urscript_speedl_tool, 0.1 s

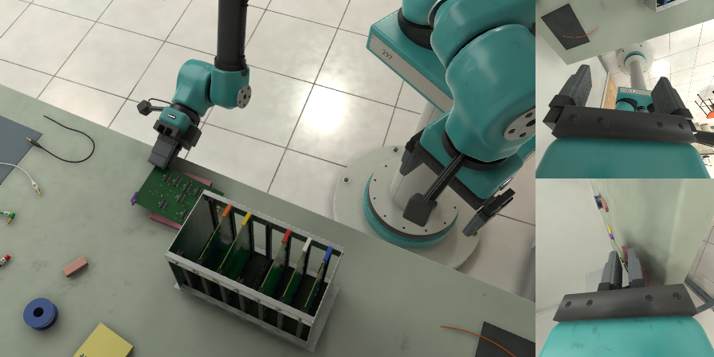R -219 890 564, -43 33 -84, 15 95 29, 13. L 217 545 304, 0 100 0, -61 0 79, 94. Camera 922, 0 86 51, 100 0 0

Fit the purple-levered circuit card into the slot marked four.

speedl(in_tool([0.000, 0.000, 0.000, 0.00, 0.00, 0.00]), a=5) # right
rq_move(255) # right
speedl(in_tool([0.000, 0.000, 0.000, 0.00, 0.00, 0.00]), a=5) # left
rq_move(0) # left
